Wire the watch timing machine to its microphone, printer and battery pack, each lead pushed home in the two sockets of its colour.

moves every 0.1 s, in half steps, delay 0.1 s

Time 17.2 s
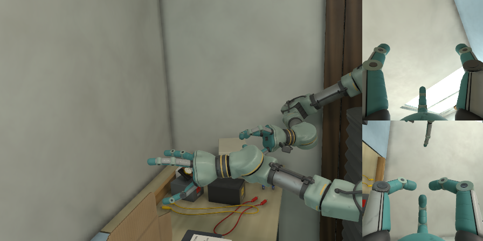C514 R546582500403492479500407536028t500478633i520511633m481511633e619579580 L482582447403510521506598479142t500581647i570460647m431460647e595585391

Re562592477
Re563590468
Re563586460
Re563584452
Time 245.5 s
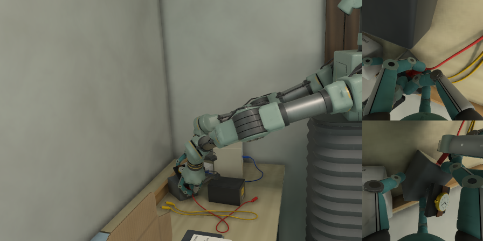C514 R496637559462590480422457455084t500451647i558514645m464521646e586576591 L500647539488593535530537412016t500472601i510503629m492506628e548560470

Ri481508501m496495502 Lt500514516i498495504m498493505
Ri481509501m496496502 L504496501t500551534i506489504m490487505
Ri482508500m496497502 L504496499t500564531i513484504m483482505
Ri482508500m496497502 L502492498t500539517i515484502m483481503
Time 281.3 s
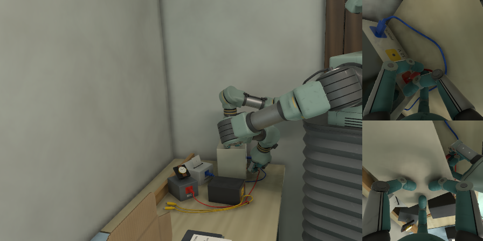C514 R550619592499600500531501405028t500477632i518510631m480511632e618575580 L576648587486586549589533467013t500473598i509499631m492501630e540575508

R525532493i503503502m502501502 L463500508510492516500t500500499m505495499
R525530495m503502503 L457498509505494513500i494497499m502494501
R525530495t500501503i505505504 L453498510m501491503
R524530497i506505505m503504504 L455498510501496506500i495496500m503492502
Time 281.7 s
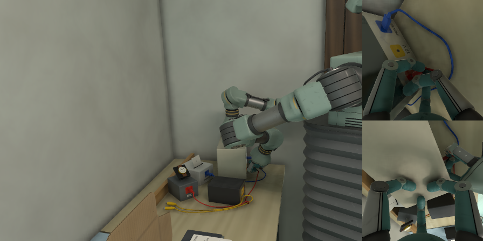C514 R551619591498600501531501405026t500477631i516509630m479508630e620577581 L573648588477581553587542473015t500473598i510503629m493507627e541578507

R520530498t500500504i507505505
Ri507505505m502505504
Rt500499504i508505506m502506505
Ri508505506m502507504
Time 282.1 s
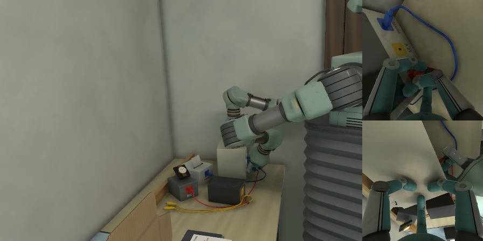C514 R553619591498600501531501405025t500478631i517510630m480508631e621578581 L571648588476581553586543474019t500473597i511506627m494511625e541578507

Ri509506506m501507504
Rt500498504i509506506m500507504
Ri510506506
Rm499506505 L464498505501496504500
R516534497i511506507m498506505 L460498506501492504500
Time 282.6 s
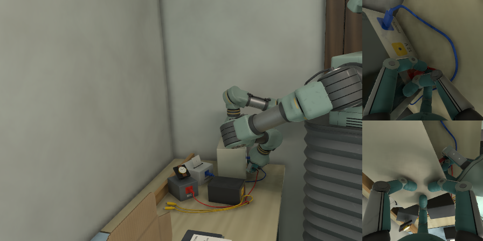C514 R553619591498600501531501405025t500479632i517510631m483511632e621577581 L571648588476581553586543474019t500473597i511507627m494511625e541578507

R518534496t500497505i512506507 L457498507501488504500e494490501
R520534496m497506505 L453500508501486504500
R520536498t500496505m497506505 L453500508500486502500
R520536498t500496504i511506506 L455500508499488504500t500499501m501492503
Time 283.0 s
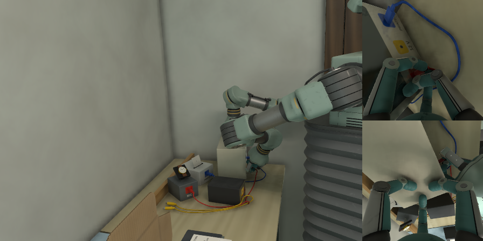C514 R553619591498600501531501405026t500478633i519511632m482511632e621578582 L570647589474581553587543477019t500473597i511508627m494511624e541578508

R520536498i511506506m497507504 L453500508499490504500t500499502
Rm498508504 Li496494502
Lt500498504m502492504
Rm499509504
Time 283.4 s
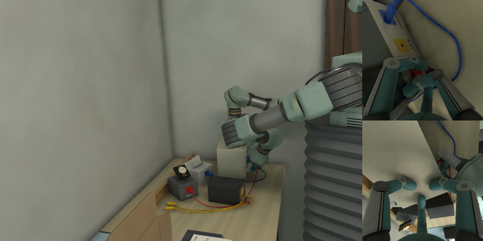C514 R554618591498600501531501405029t500478633i520512632m479510633e622578582 L570647589471581551588544481020t500474597i511509626m493513623e542578508

Ri510505506 Lt500498499m501493504
Rt500497503
Rm499507503
Ri510505507
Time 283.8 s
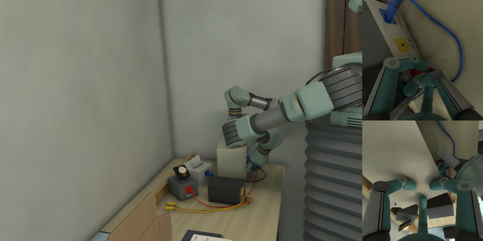C514 R554618591498600500531501405030t500477633i520512632m480513633e622578582 L569647589470580551588545481021t500474598i511510625m493513623e543578509

Rm499504504 L458500507
R504534499m499503504 L470500504
R498530500i510504507 L482500502
R489524504i509504507m498502504 L496500499
R480520504 L505500497t500498502e507516494
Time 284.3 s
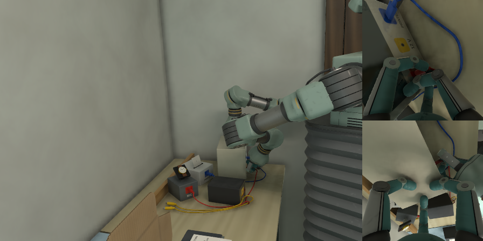C514 R554618591498600500531501405031t500478633i520512632m481515633e621578582 L569647589469580551587545482021t500474598i511510625m493513623e543578509

R478518505m497501503 L510502498e509522492
R482516504t500497502i504501506m496500503 L508502498t500501500i496495501m502495501e510524490
R488518501i500497505 L504502499i496498500m503497500
Rt500498500i496495504m497499501 Li496499499
